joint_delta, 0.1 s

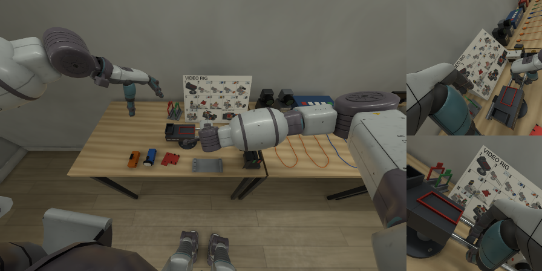R joints 83 26 -112 119 16 -80 104, 543 65 94, 18 1 -98, 98 13 18, 8, tips 22 41 153, 34 69 154, 9 70 154. L joints 96 85 -88 133 77 -55 23, 498 304 347, 2 0 -100, -87 50 -2, 119, tips 21 14 152, 30 -130 154, 6 -130 154. Torso joints 567. Base. Head 8 54. Camera 101 11 718, 58 8 -81, 14 -99 0

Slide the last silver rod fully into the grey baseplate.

R498482503495499488505492t504529489i497486494m498485492 L501500501501500500501500 B500500500
